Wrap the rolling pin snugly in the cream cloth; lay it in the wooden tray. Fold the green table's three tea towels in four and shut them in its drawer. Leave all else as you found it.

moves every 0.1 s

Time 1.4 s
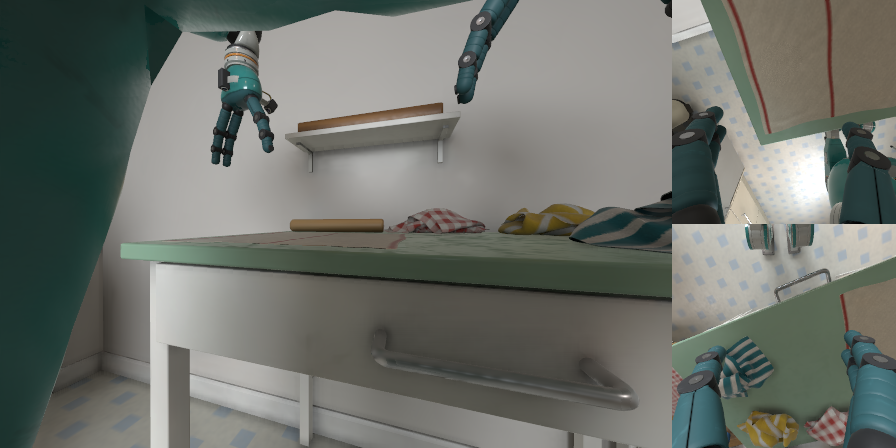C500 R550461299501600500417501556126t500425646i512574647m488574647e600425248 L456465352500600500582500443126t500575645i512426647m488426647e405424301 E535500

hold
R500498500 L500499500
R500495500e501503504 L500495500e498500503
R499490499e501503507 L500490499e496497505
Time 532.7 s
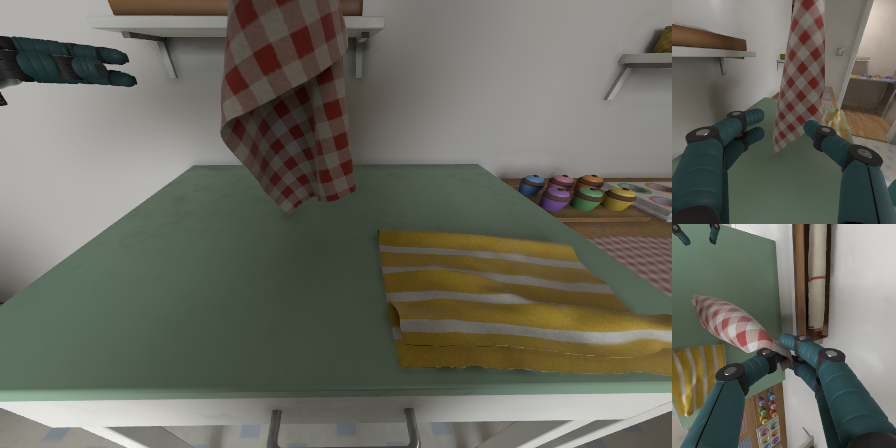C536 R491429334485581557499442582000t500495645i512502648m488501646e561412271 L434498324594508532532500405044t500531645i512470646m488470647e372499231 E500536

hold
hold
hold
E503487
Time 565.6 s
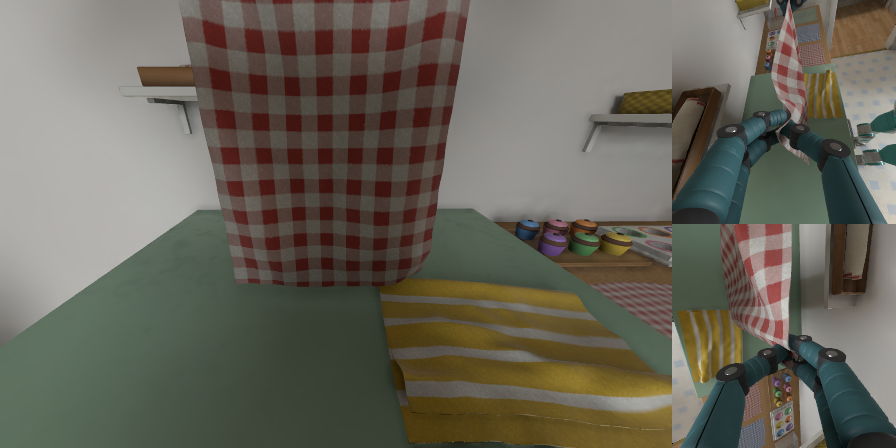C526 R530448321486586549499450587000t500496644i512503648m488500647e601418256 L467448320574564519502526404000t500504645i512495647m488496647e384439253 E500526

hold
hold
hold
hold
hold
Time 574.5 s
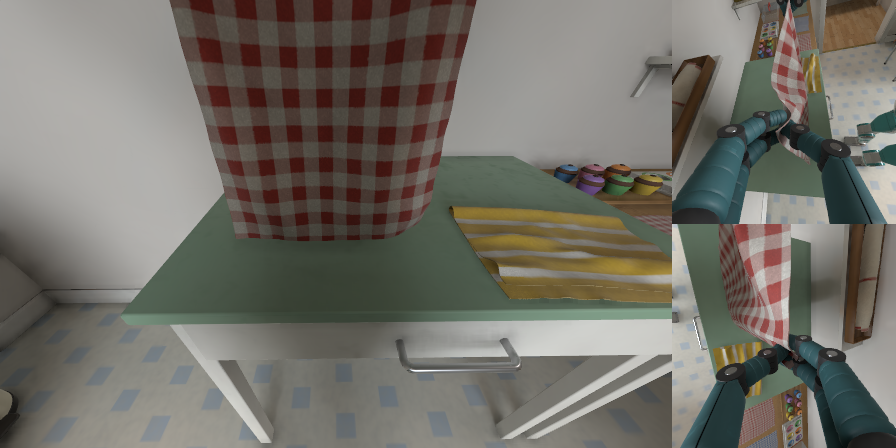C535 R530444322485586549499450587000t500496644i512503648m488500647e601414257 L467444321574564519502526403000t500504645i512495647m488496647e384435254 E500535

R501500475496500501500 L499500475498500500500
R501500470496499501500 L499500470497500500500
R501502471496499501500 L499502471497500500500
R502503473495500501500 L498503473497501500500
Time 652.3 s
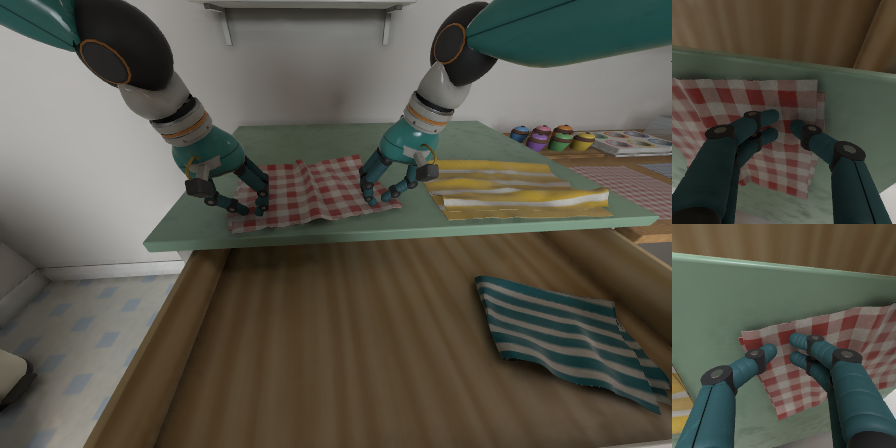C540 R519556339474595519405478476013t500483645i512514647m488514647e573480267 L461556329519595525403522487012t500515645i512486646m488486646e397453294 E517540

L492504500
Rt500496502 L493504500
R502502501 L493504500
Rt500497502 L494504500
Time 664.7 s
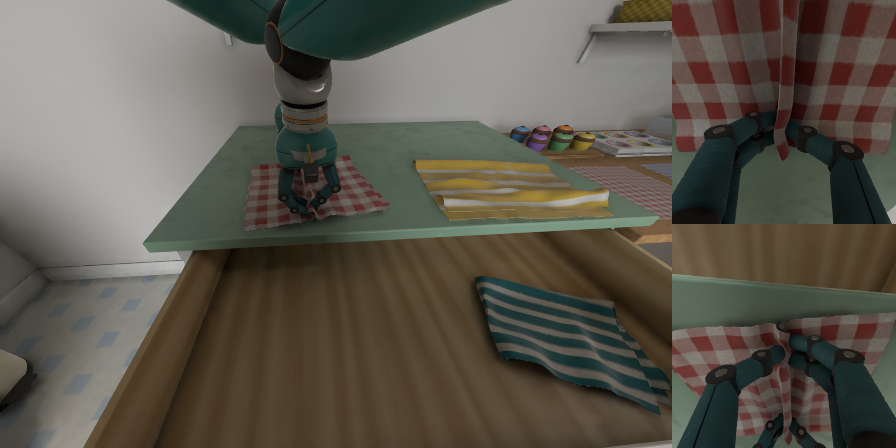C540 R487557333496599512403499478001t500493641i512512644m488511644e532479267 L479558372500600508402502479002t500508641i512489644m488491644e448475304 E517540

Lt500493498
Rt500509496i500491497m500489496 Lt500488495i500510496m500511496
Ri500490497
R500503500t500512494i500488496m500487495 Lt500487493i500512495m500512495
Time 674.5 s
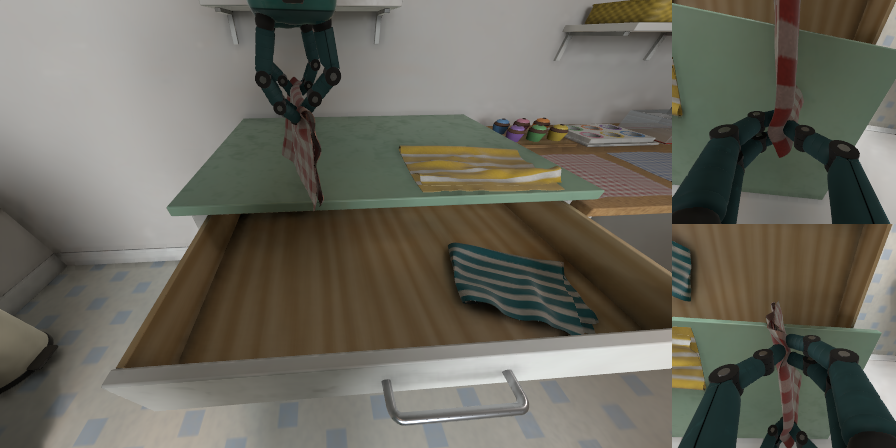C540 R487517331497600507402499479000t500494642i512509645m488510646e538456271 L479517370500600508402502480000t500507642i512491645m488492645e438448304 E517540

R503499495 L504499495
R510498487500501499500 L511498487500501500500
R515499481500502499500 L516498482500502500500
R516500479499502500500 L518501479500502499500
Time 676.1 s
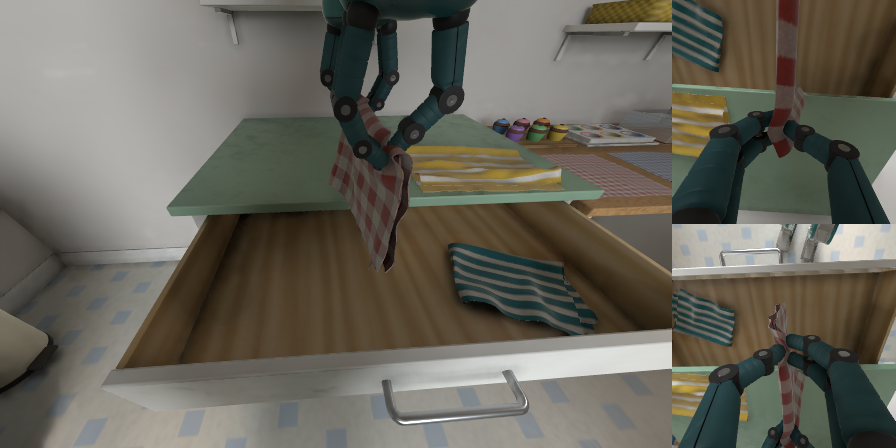C540 R512517298503600504401503490000t500494642i512509645m488510646e578448266 L508518337503600507401504490000t500507642i512491645m488492645e442440302 E517540

R515501480499502499500 L517501480499502500500e511495498
R515501480499502499500 L517501480
R516503484499502499500 L519503485500502499500
R519506493499501498500 L521508494500501498500
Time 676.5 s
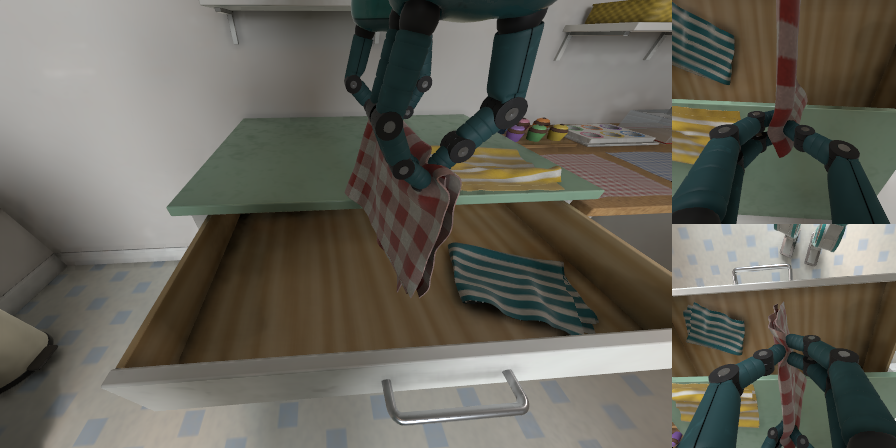C540 R519518291504600503400504493000t500494642i512509645m488510646e585447263 L516519330504600506400504493000t500507642i512491645m488492645e447438302 E517540

R522510500499500497500e512500494 L521513500500500497500
R523511502500500497500 L522514502500500497500
R522510501500500497500 L522513502500501497500
R522510500500500497500 L522513501500501497500
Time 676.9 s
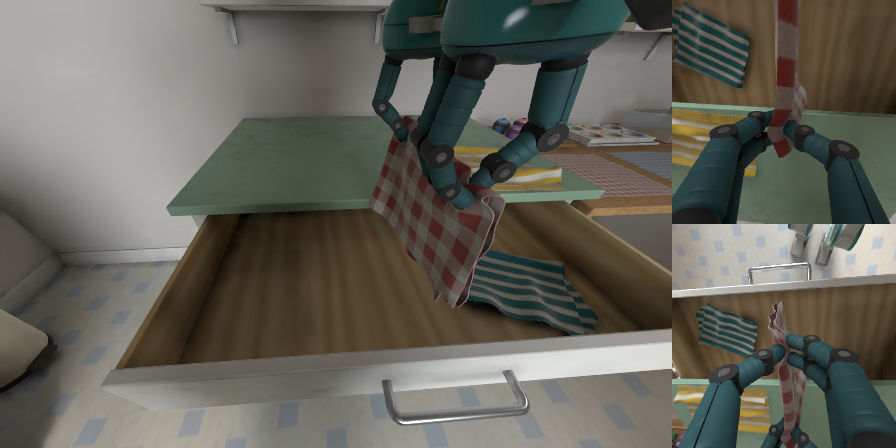C540 R529523291508600503401509493000t500494642i512509645m488510646e591448260 L526525331508600506401508493000t500507642i512491645m488492645e454444302 E517540

R522510501500500497500 L522512501501500497500
R523511501500500497500 L522513502501500497500e519511496
R520511501500500497500 L520513502500500497500e517511496
R516512501500500497500 L516513501500500497500
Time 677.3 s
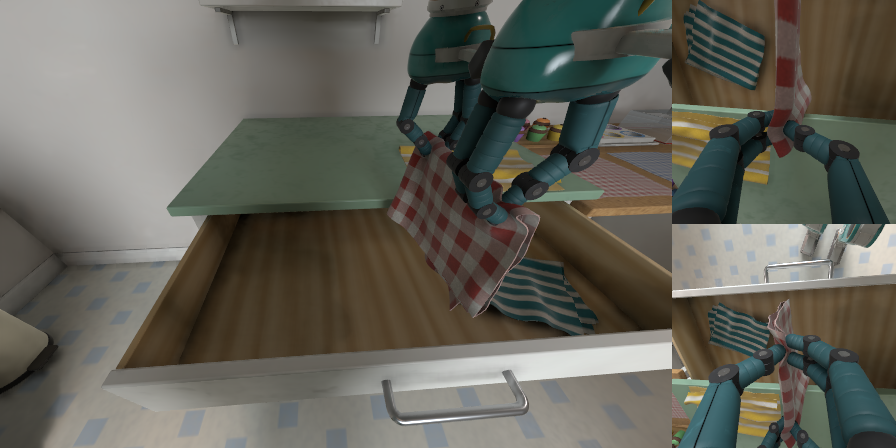C540 R538528292513599503401513493000t500494642i512509645m488510646e595450258 L536530332512599506401513493000t500507642i512491645m488492645e462450301 E517540

R514515501500500497500 L513515501500500497500
R512514501501500497500 L513514501501501497500
R512514501501500497500 L513514501501501497500
R513514500500500497500 L513514501500500497500
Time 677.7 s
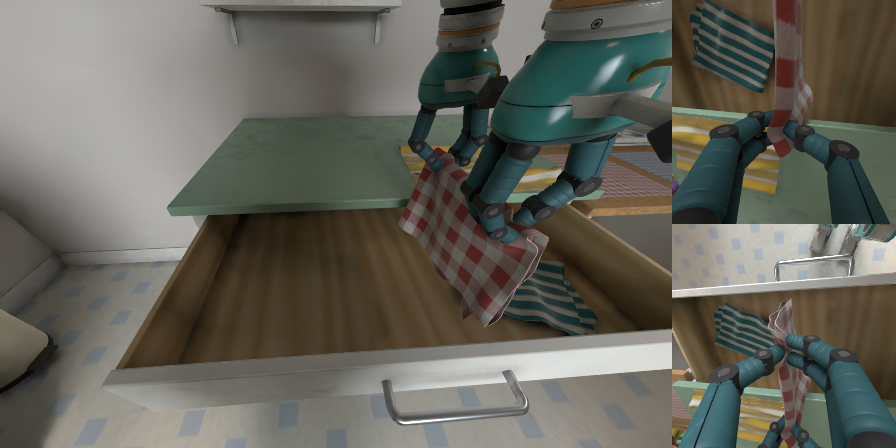C540 R544534292517598504402517493000t500494642i512509645m488510646e597453257 L541537332516598507402517494000t500507642i512491645m488492645e467456300 E517540

R513514500500500497500 L513514501500500497500m500514493
R513514501500500497500 L512514501500500497500
R511514500500500497500 L510514500501500497500
R507513500 L507513501501500498500
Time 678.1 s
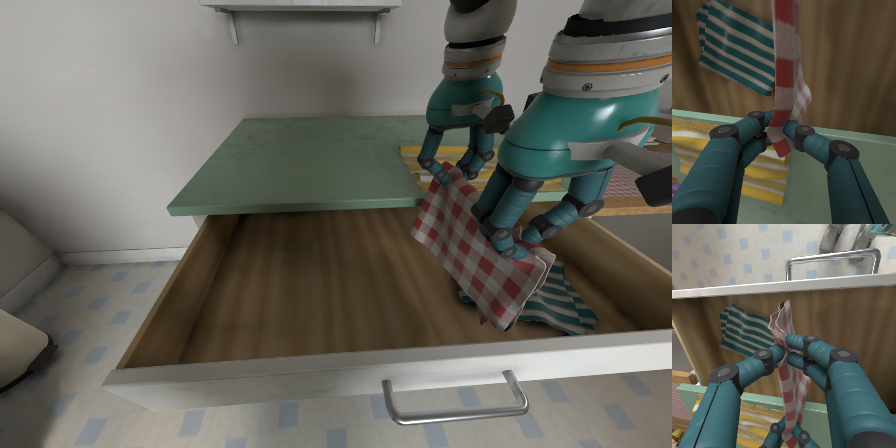C540 R549540293521598503403521493000t500493642i512509645m488510646e598456257 L546543332520598507402521494000t500507642i512491645m488492645e470462299 E517540

R504513500 L504513500500500498500
R503513500500500499500 L504513501
R504513500500500498500e497504502 L504514500500501499500
R504513500e498504502 L504513500
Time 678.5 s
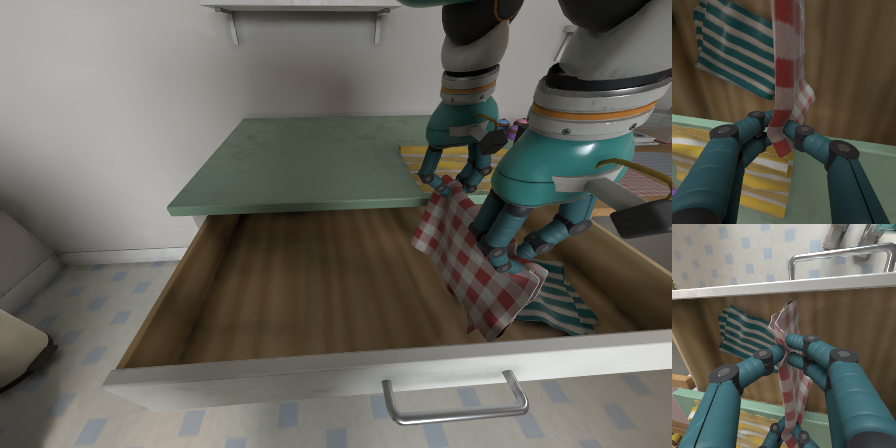C540 R551546293523597503403523493000t500493642i512509645m488510646e598459257 L548549332522597507403523494000t500507642i512491646m488492645e472467297 E517540

R504513500501500499500 L503513501501500499500
R504514500 L504514500500500498500
R503510500500500499500 L503509500
L501504501
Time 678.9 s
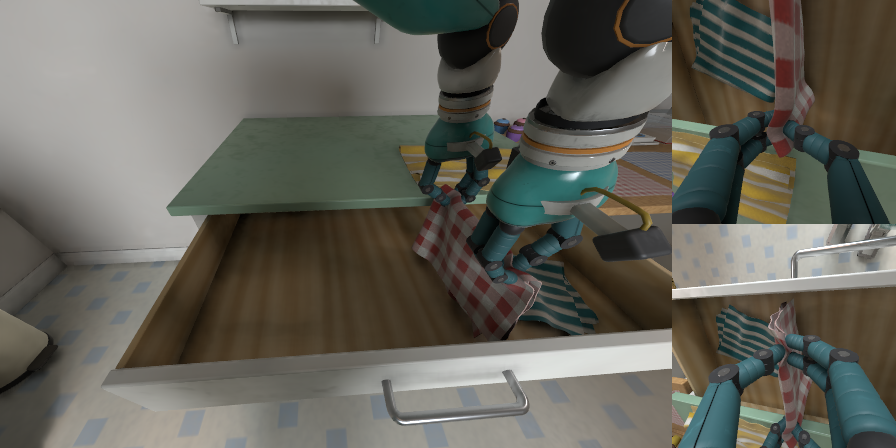C540 R553551293524597504403524493000t500493642i512509645m488510646e597462257 L549554333524597507403524494000t500506642i512491646m488492645e473471297 E517540

hold
hold
hold
E492507
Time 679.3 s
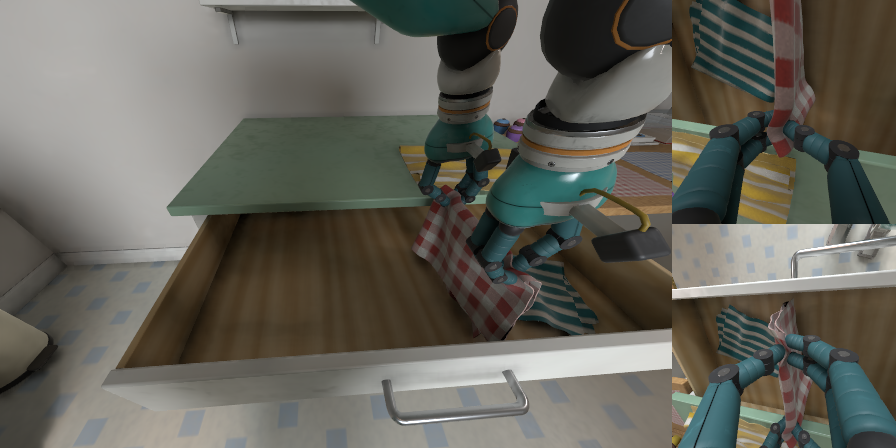C540 R552551293524597504403524493000t500493642i512509645m488510646e597462258 L549554333524597507403524494000t500506642i512491646m488492645e474471296 E517540

L500500500 E470524
E445545
E433555
E444547
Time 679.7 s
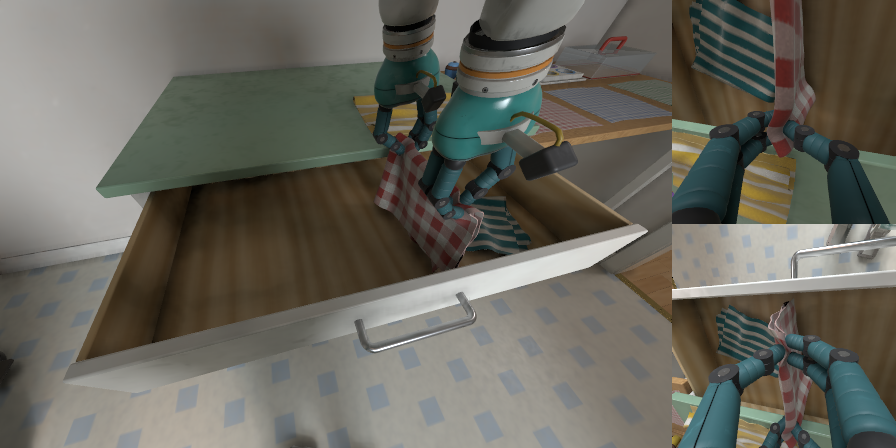C550 R537547305523597509407524472000t500493642i512509645m488510646e588458280 L525550343522597512407524473000t500506642i512491646m488492645e459467291 E505550

hold
hold
hold
hold
hold
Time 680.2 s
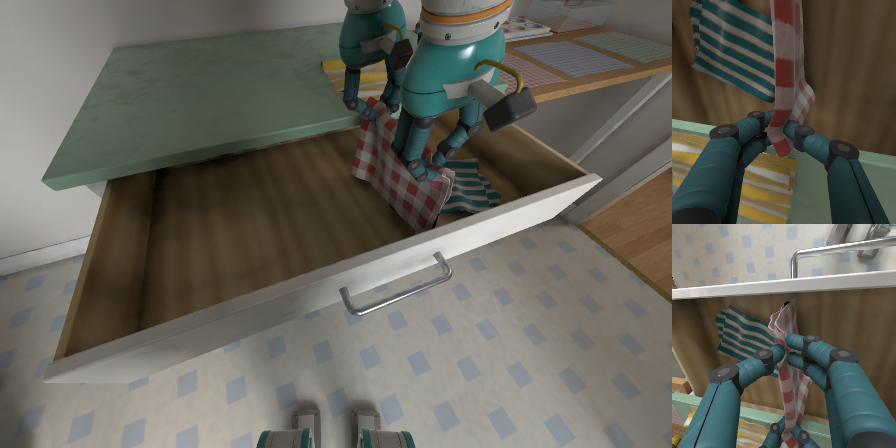C554 R531546309522597511410524465000t500493642i512509645m488510646e584457288 L516549346521597514409524466000t500506642i512491646m488492645e455466289 E500554

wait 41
R498504499 L498504500
R497508499501500499500 L496508499501500499500e497500500
R496509498 L495510498e495501501
R495508498501500499500 L495508499500500499500e494502501
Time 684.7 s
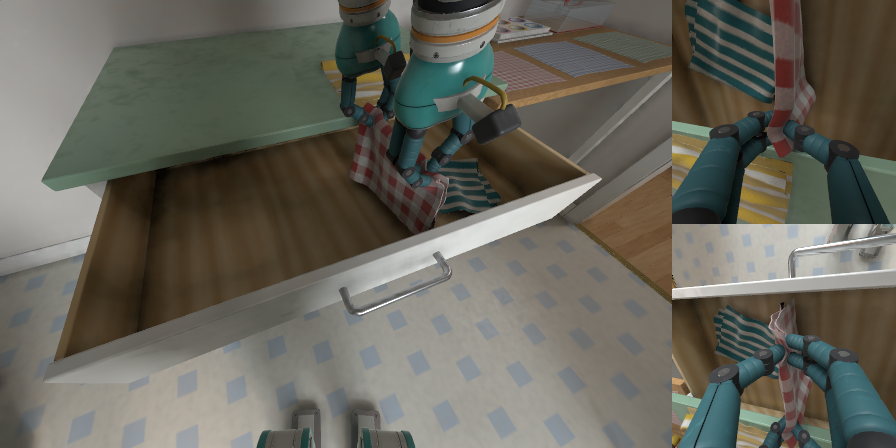C554 R530548309523597512410525465000t500493642i512509645m488510646e582459289 L515551346522597515409525466000t500506642i512491646m488492645e453466289 E500554

R493508497500501498500 L493508497500500498500e490503502
R491505497500501498500 L491505497501500498500e485499502
R490503497501500498500 L490504497501500498500
R491506495501500498500 L490506496500500498500
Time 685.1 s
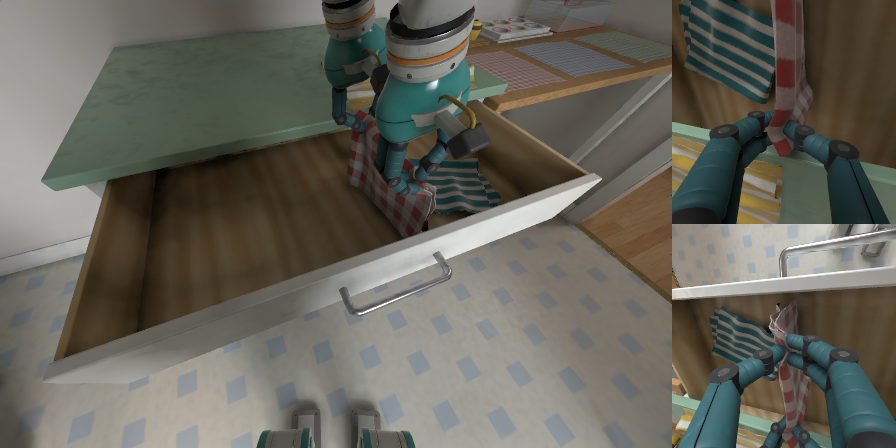C554 R526551307525596512410528466000t500493642i512509645m488510646e577461290 L512554344524596515410528466000t500506642i512491646m488492645e448467290 E500554

R491505496501500498500 L490504497501501498500
R491504497501500498500 L490504497501501498500
R490505496501500497500 L490505497501500497500
R490506496501500497500 L491505497501500497500
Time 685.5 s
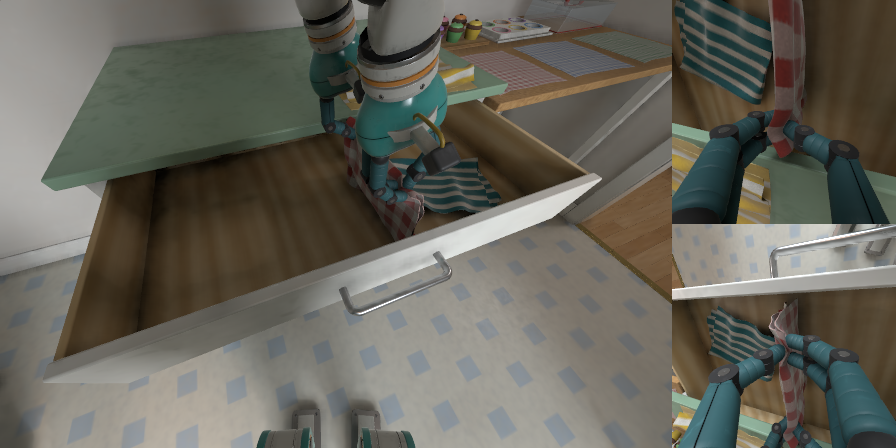C554 R522553306529595513411532466000t500493642i512509645m488510646e571463291 L507556343528595517411532467000t500506642i512490646m488492645e441467290 E500554

R490506496501500497500 L491506497501500497500
R491505496501500498500 L491506497
R491505496501500498500 L491505496500500498500
R491506496501500497500 L491505496501501497500
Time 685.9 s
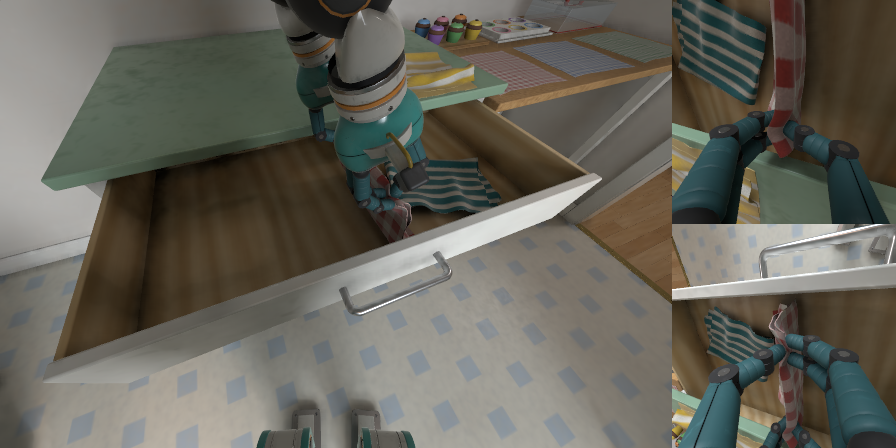C554 R518556304532593515413536467000t500493642i512509645m488510646e565466291 L504558341531593518412535467000t500506642i512490646m488492645e436467290 E500554

R490506496501500497500 L491505496501501497500
R491505497501500498500 L491505497501500497500
R495503498501500499500 L495503498
hold
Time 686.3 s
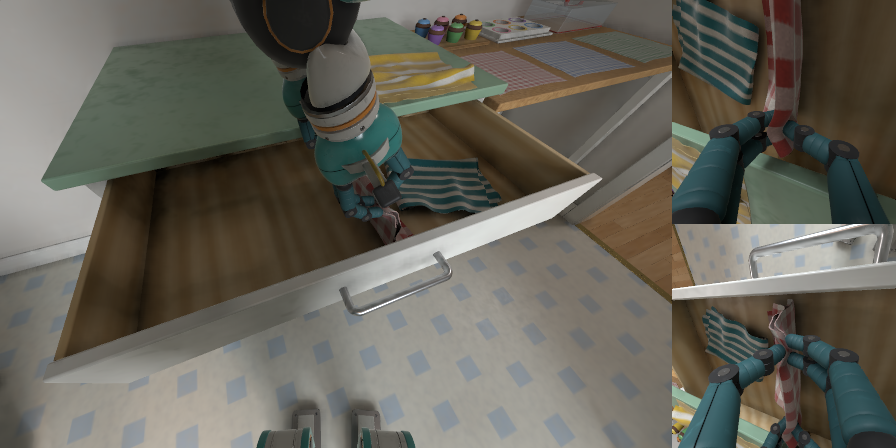C554 R515558303535592516414539467000t500493642i512509645m488510646e560468291 L500560340535592519414539468000t500506642i512491646m488492645e431468289 E500554

R500500500
hold
hold
hold
L500500501
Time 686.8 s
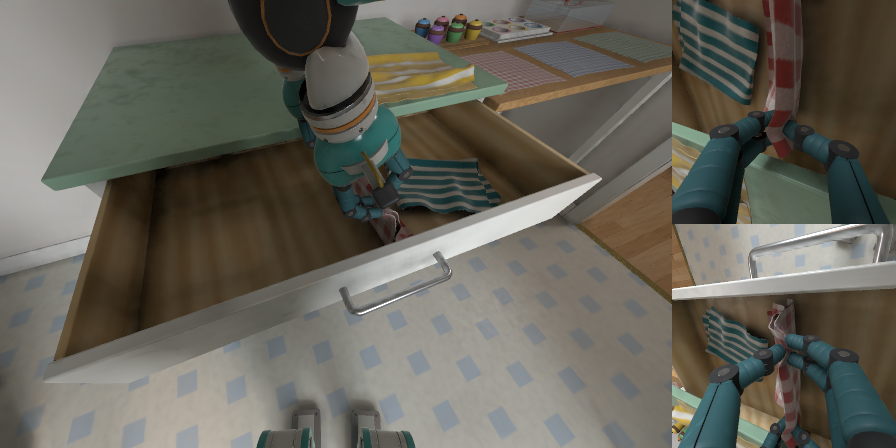C554 R515558303535592516414539467000t500493642i512509645m488510646e560468291 L501560340535592519414539468000t500506642i512491646m488492645e430468289 E500554

hold
hold
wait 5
R496499498500500499500 L496499499500500499500
R493499497500500498500 L492499498e492495500
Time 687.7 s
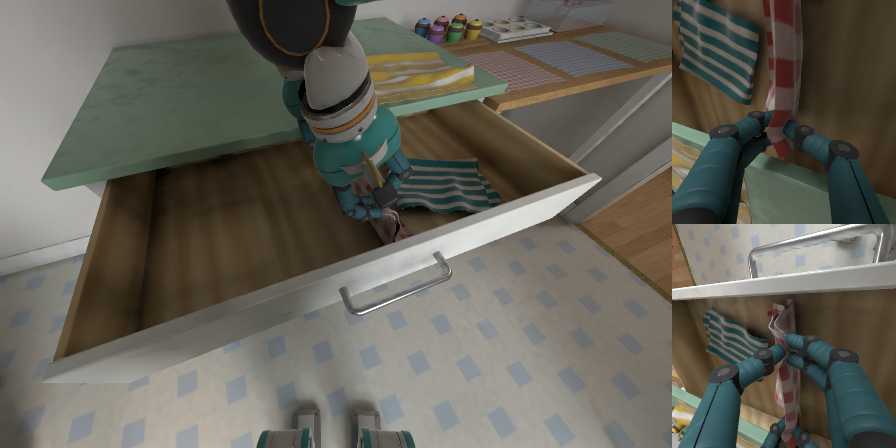C554 R514558302536592516414539467000t500493642i512509645m488510646e559468291 L500560340535592519414540468000t500506642i512491646m488492645e430468289 E500554

R491499496501500498500 L490500497501500498500
R491499496501500498500 L491499497
R491498497 L491499497500500499500
R492498497500500499500 L491499497500500498500
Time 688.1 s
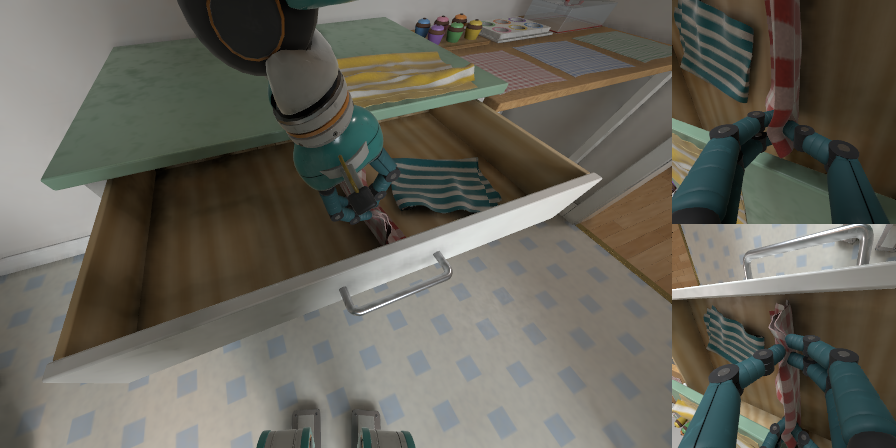C554 R510557301538591517415542468000t500493642i512509645m488510646e554469291 L496559338537591520415542469000t500506642i512490646m488492645e425466288 E500554

R492499496501500498500 L491500496
R491499496 L492500497501501499500
R495499498500500499500 L495499499501501499500i500515493
L498500500
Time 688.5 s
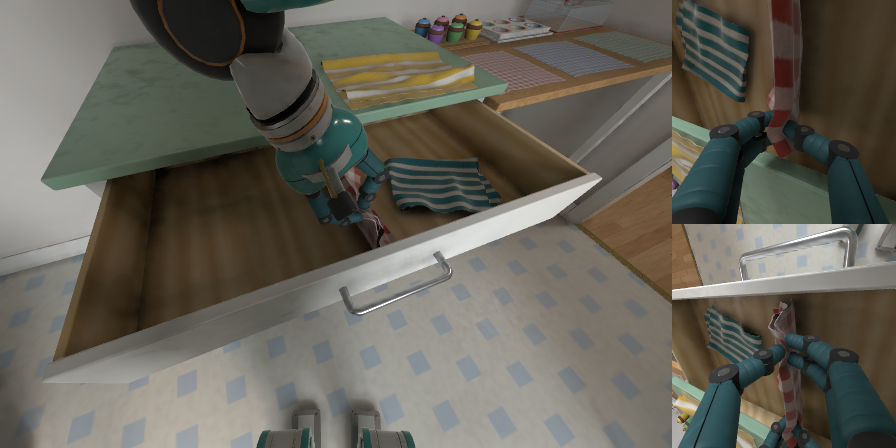C554 R507556300540590518416544468000t500493642i512509645m488510646e550469290 L493559337539590521415544470000t500506642i512490646m488492645e421466287 E500554

hold
hold
hold
hold
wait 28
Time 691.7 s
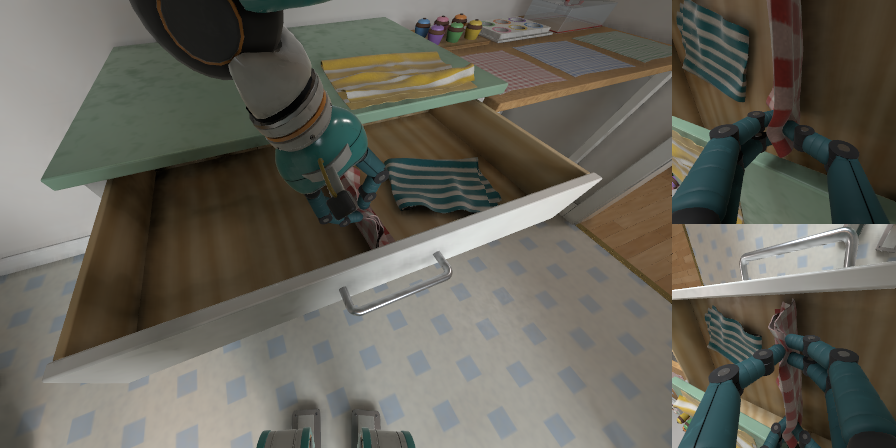C554 R507556300540590518416544468000t500493642i512509645m488510646e550469290 L493559337539590521415544470000t500506642i512490646m488492645e421466287 E500554

R497502499501500499500 L497502499500500499500
R494505498501500498500e488501498 L494504498500500498500
R492506497501500498500 L492506497501500498500
R492505497501500498500 L493505498501500498500
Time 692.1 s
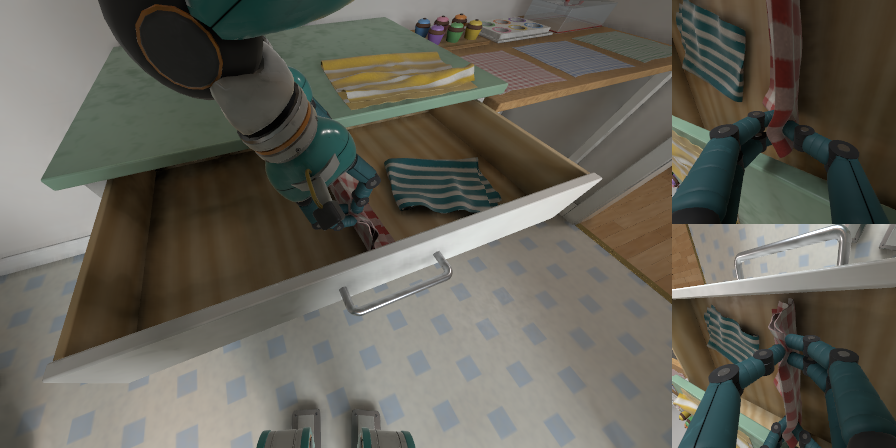C554 R505558299542589519417546468000t500493642i512509645m488510646e546470290 L491561336541589522416546470000t500506642i512491646m488492645e419467286 E500554

R493506496501500498500 L493505498501500498500
R493506497501500498500 L494505498501500497500
R493506497501500498500 L493506497
R493506497500500498500 L493505497500500498500
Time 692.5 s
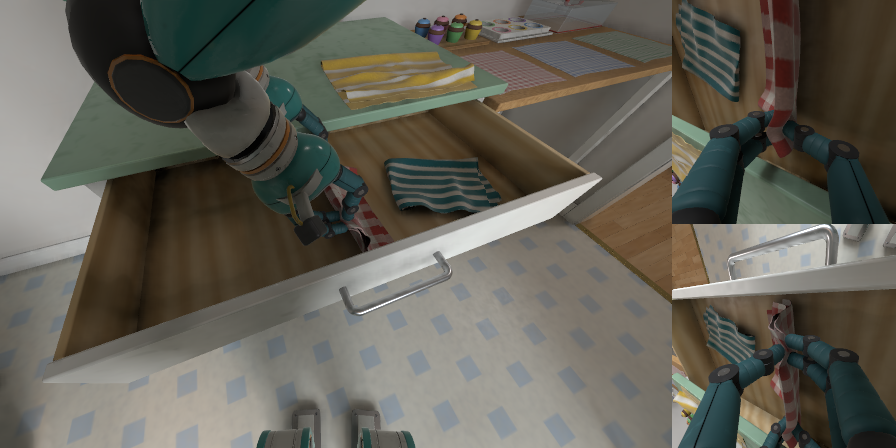C554 R502561297545587520419549469000t500493642i512509645m488510646e541473288 L488563335544587523418549471000t500506642i512491646m488492645e415469285 E500554

R493506497500500498500 L494505498501501498500
R494506497500499497500 L494506498501501498500
R494507497500498497500 L493506498501500498500
R493507497500498498500 L493506498501500497500
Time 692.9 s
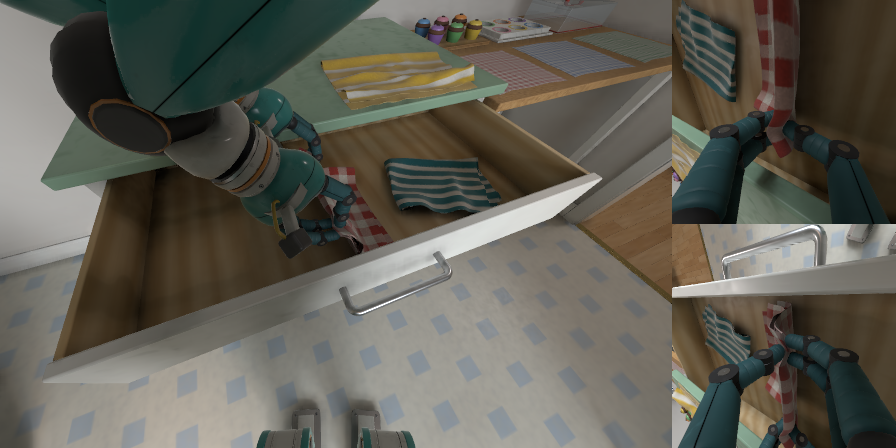C554 R499564296548585521421553468000t500493642i512509645m488510646e536476286 L485566334547585524419552472000t500506642i512491646m488492645e412471283 E500554

R493506498500499498500 L493507497
R493506498500499497500 L494506498501500498500
R494506497500499497500 L494505498501500497500
R494507497500498498500 L494507497
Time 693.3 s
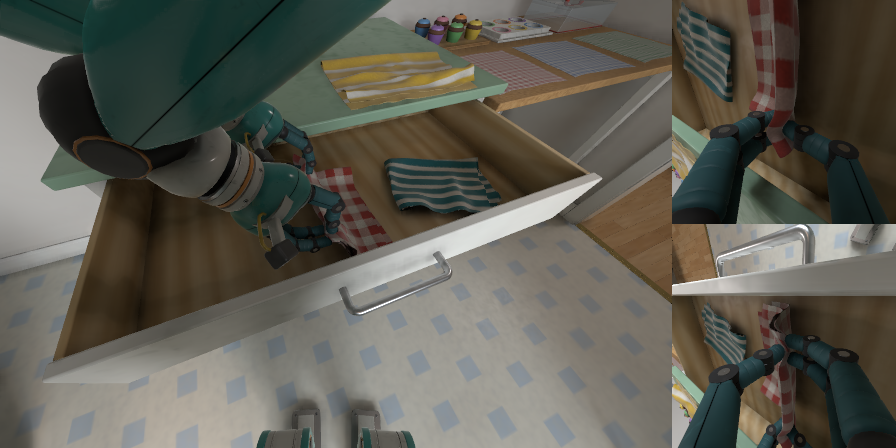C554 R496566295551583521424555467000t500493642i512509645m488510646e530479283 L482568333550583525421555472000t500506642i512491646m488492645e408474281 E500554

R493507497499498498500 L494507498501500498500
R493507497499498497500 L493507498501500498500
R493507497499498497500 L493507497501500498500
R492507497500498497500 L493506497501500498500
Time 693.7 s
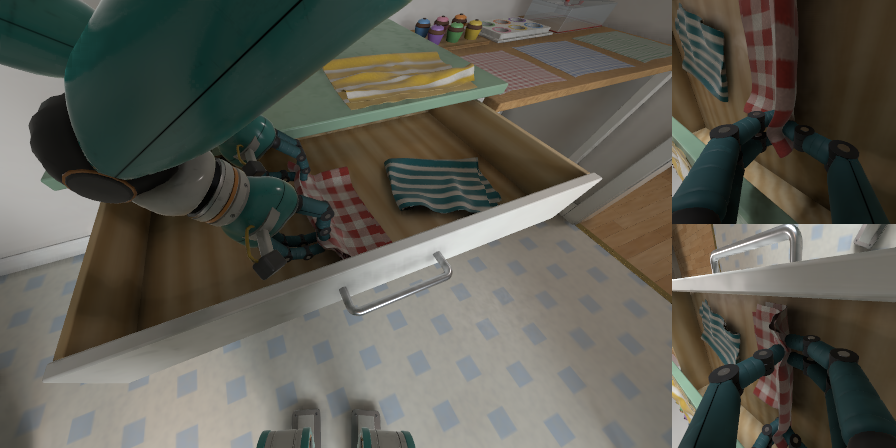C554 R493570294554581522428558463000t500493642i512509645m488510646e525482280 L479572332552581526423558473000t500506642i512491646m488492645e405477279 E500554

R493507498500498497500 L493506498500501497500
R493507498499498498500 L493507498500501497500
R494506498499499498500 L494507498501500498500
R495505498500499498500 L496505498
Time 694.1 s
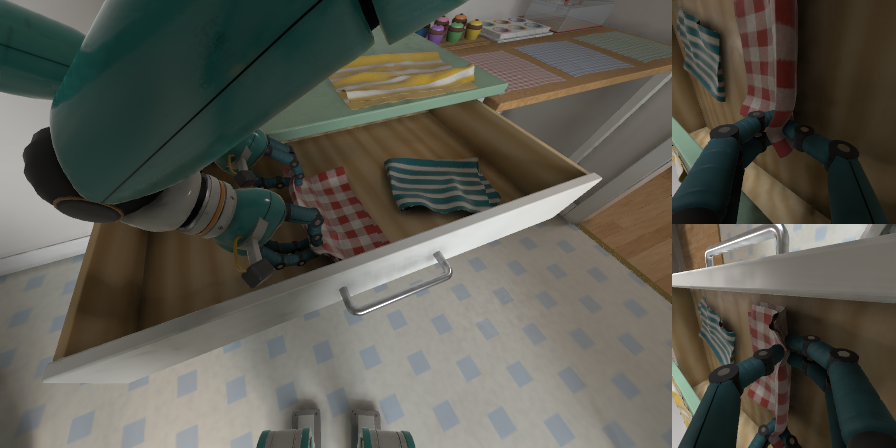C554 R490572293557579522431561461000t500493642i512509645m488510646e520486275 L477574331555579526425561474000t500506642i512491646m488492645e402482276 E500554

R496505498500499498500 L497505498500500499500
R496505498500498499500 L497505498500500498500
R496505498500498499500 L495505498501500498500
R496504498500499498500 L496504499
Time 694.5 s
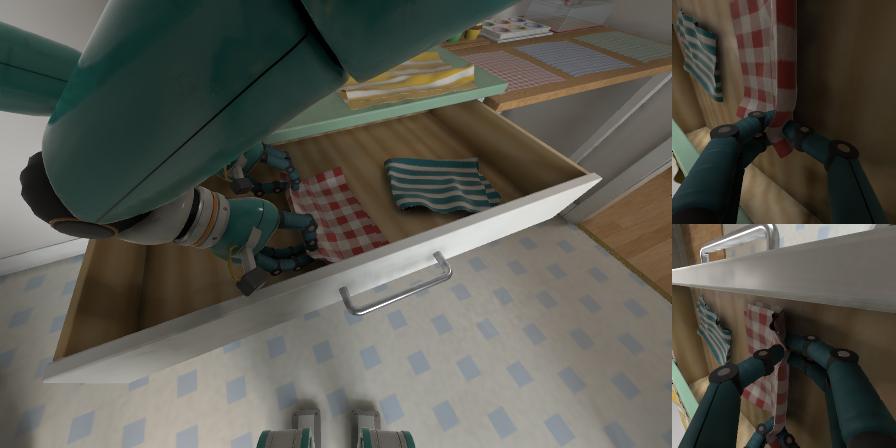C554 R488575292558578523433562460000t500493642i512509645m488510646e517488272 L475576330557578527426563475000t500506642i512491646m488492645e400485273 E500554

R497502499 L498503500
hold
L500500500
hold
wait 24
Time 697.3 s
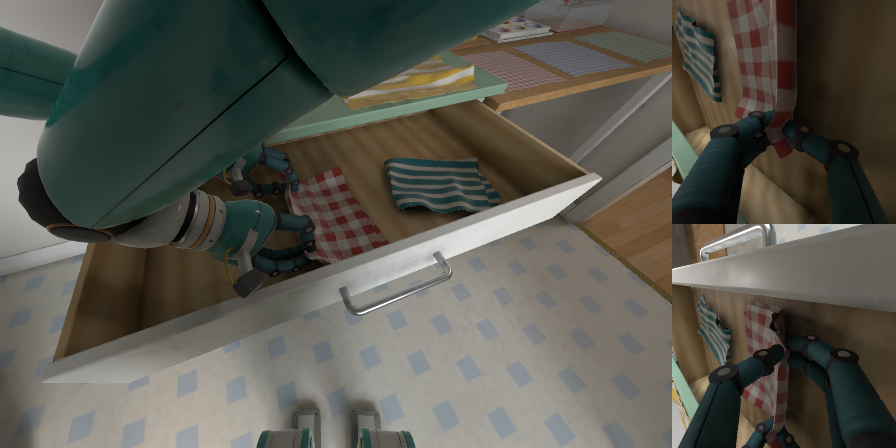C554 R488575292559578523433563460000t500493642i512509645m488510646e516489271 L475577330557578527426563475000t500506642i512491646m488492645e400486273 E500554

R499501500 L499502500500500499500
R498502499 L498503499501500498500
R498502499 L497504498501500497500
R498501499 L497503499t500486493m500514494
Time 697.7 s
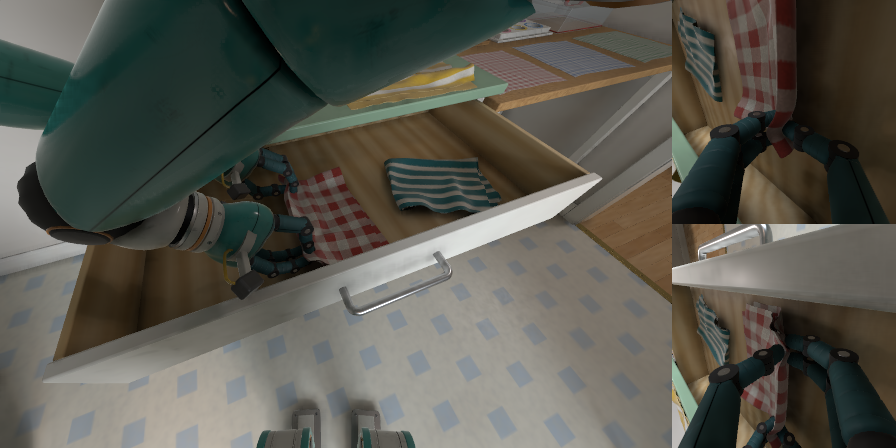C554 R487576292559577523433563460000t500493642i512509645m488510646e515490270 L474578330559576528428565475000t500506642i512491646m488492645e398489271 E500554

R499501499t500510495i500491496m500489495 Lt500491496i500510496m500510496
Rt500498501i500501500m500499499 Lt500502501i500500499m500500499
Rt500491503i500506502m500505501 Lt500510503i500494501m500493501
Rt500489503i500507502m500506501 Lt500511503i500493501m500492501
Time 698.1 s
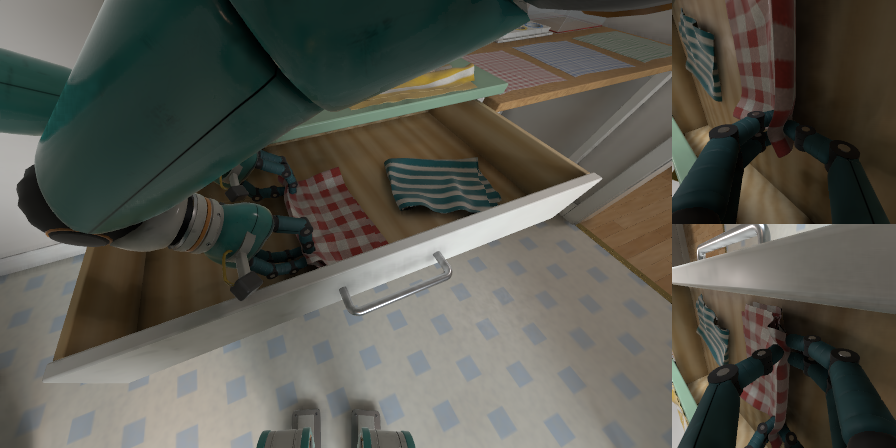C554 R487576292559578523433563460003t500490644i512511645m488511646e515490269 L473578330559576528428565475002t500509643i512490646m488491645e398490270 E500554

Rt500490503i500507502m500506501 Lt500510502i500493501m500492501
Rt500496501i500503500m500503500 Lt500504501i500497501m500496501
Li500499500m500499500
Rt500497500i500503500m500504500 Lt500503500i500496500m500496500
Ri500504500
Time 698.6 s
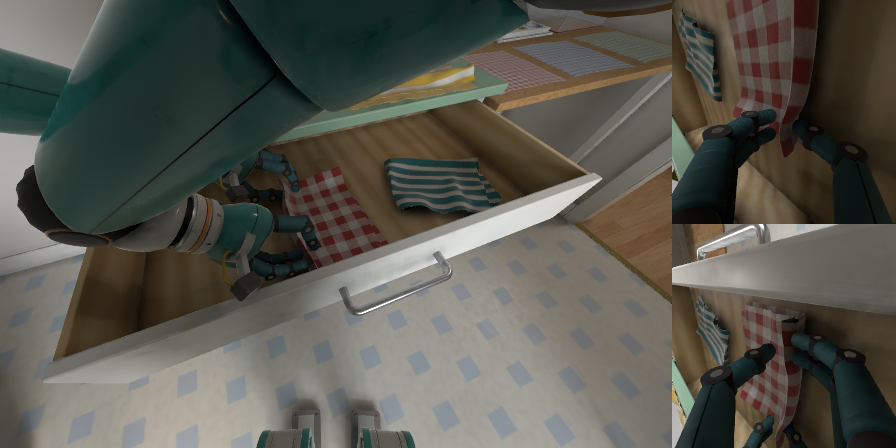C554 R487576292559577523433563460017t500482646i512516647m488516646e515490269 L473578330559576528428565475017t500518646i512484647m488484647e398490270 E500554

Lt500503500
hold
Rt500497500i500503500m500503500 Lt500504500i500496500m500496500
Rt500496500i500504500m500504500 Lt500504500i500496500m500496500
hold
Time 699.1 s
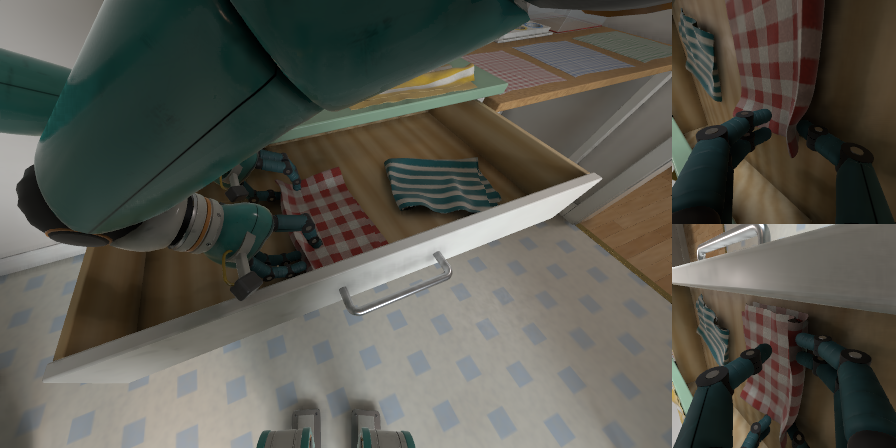C554 R487576292559577523433563460028t500477646i512522647m488522647e515490269 L473578330559576528428565475029t500523646i512478647m488478647e398490270 E500554

hold
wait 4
L499500500
R498499499499500501500 L497500499
R496498499 L495499498
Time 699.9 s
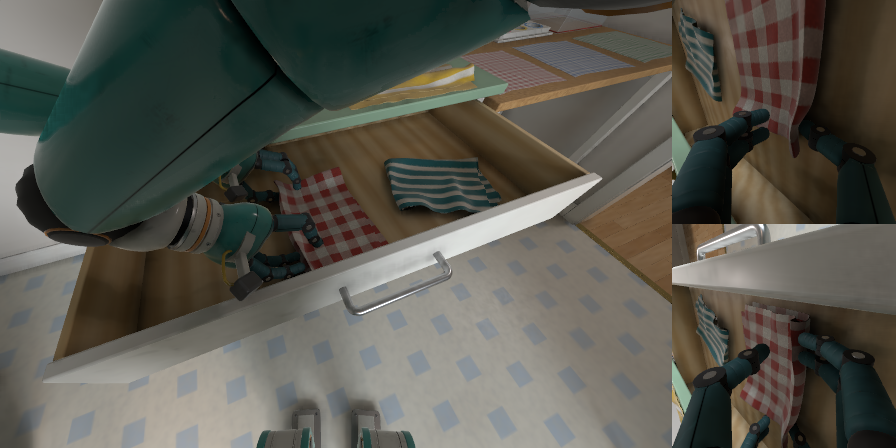C554 R487576291558578523433562459031t500475646i512524647m488524647e515490270 L473578329559576528428565475032t500525646i512476647m488476647e398490270 E500554

R495498499500500501500 L494498497500500501500
R495498498500500502500 L493498497
R495497498499500502500 L493499498499500501500
R495498498499500502500 L493499498
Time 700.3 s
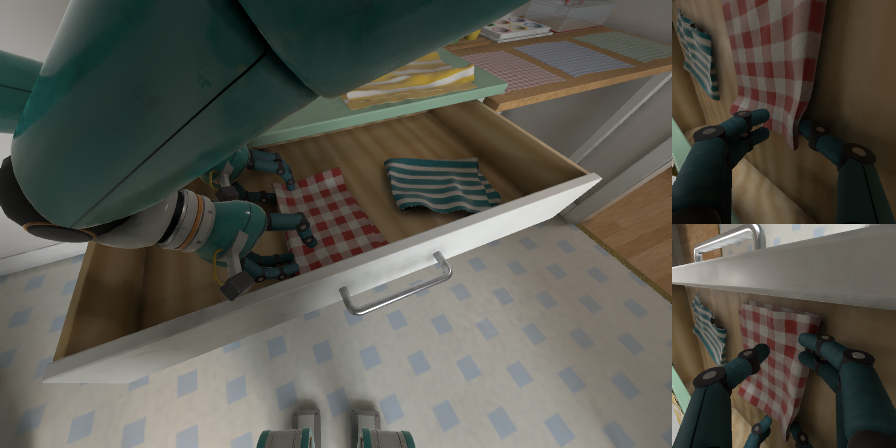C554 R484575291556580522432560459031t500475646i512524647m488524647e515489270 L470578328558577527427564475032t500525646i512476647m488476647e396488269 E500554

R495498498 L494498498500500501500
R495498498500500501500 L494499497500500501500
R497498499 L496499499
hold
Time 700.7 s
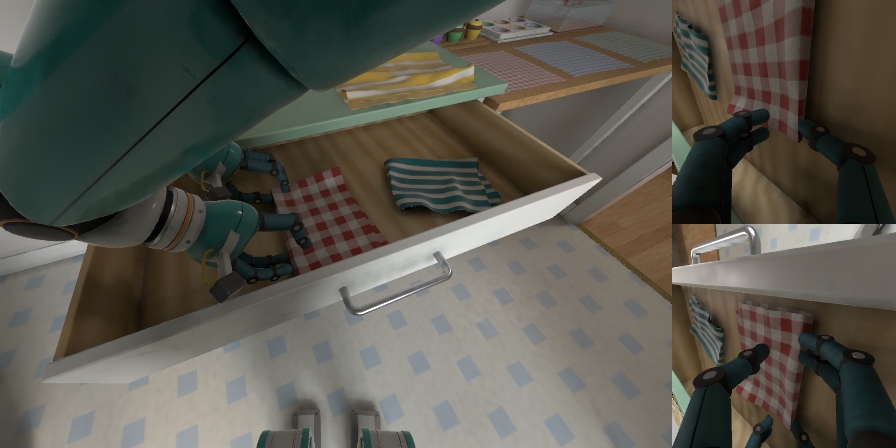C554 R482574290555581522431559458031t500475646i512524647m488524647e514488270 L468577327557577527427563475032t500525646i512476647m488476647e394487268 E500554

hold
hold
R500497500499500501500 L498498499499500501500e500492504
R501493500499500502500 L495495498499500502500e499487504
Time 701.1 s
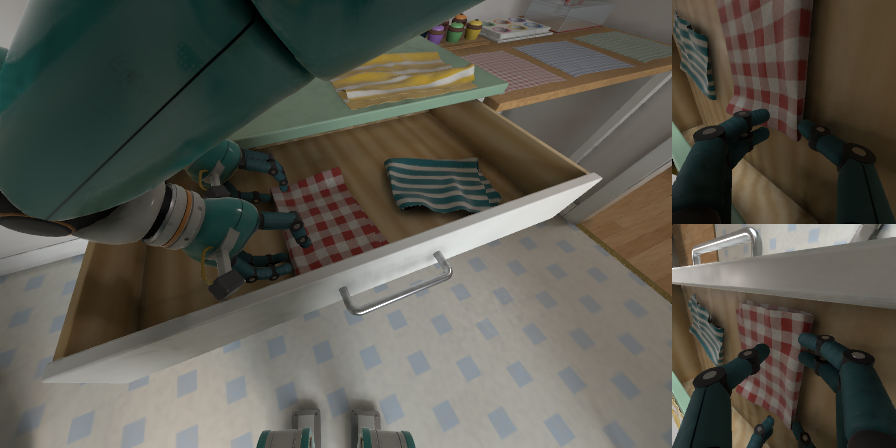C554 R483573290554581521430558458031t500475646i512524647m488524647e515488270 L467576327557578527426562474032t500525646i512476647m488476647e394486269 E500554

R501491501500501503500 L493493498499500502500
R502491501500502503500t500498500i500502500m500502500 L494492497499500503500t500502500i500498500m500498500
R505485501500502505500e515484517 L495485497499501505500
R509477504500503507500t500497500i500503500m500503500e524476524 L497474499498502508500t500503500i500497500m500497500
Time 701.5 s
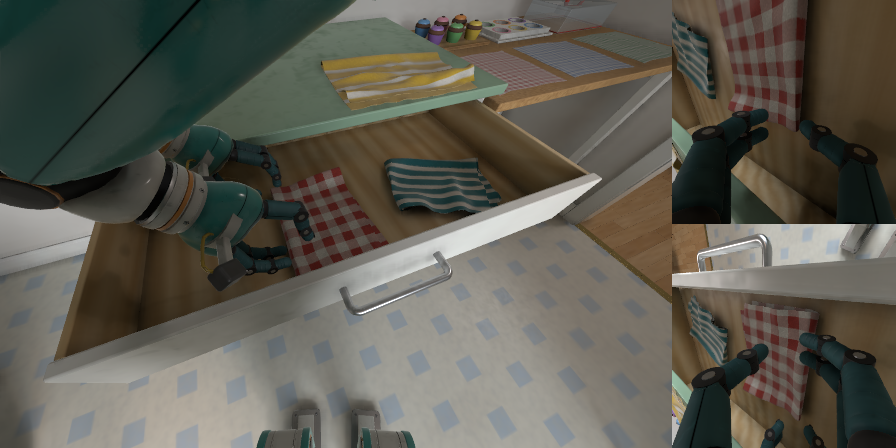C554 R484567291549585521425553460035t500474646i512525647m488525647e520483276 L465571326552582525422557474035t500526646i512475647m488475647e393478271 E500554

R511473506500504508500 L497470498498501509500
R512474505499505508500t500498500i500502500m500502500 L498471497498501509500t500502500i500498500m500498500
R512473505499505508500 L497470497497502509500
R512473505500505508500t500498500i500502500m500502500 L498470497497502509500t500502500i500498500m500498500e505470505
